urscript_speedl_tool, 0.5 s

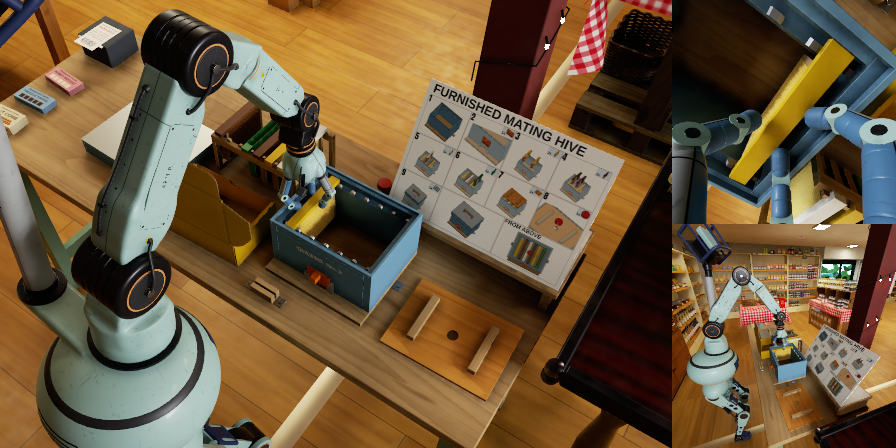R -55 1136 989, 9 100 -3, -86 9 51, 41, tips 0 -31 147, 29 12 143, -21 8 143. Base. Camera 1284, 0 78 63, 100 0 0

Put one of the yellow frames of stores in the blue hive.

speedl(in_tool([0.000, -0.002, -0.015, 0.00, 0.00, 0.00]), a=5)
rq_move(134)
set_thumb([0.000, 0.000, 0.000])
set_index([-0.002, 0.001, 0.008])
set_middle([-0.012, 0.012, 0.003])
set_base([0.000, 0.000, 0.000])
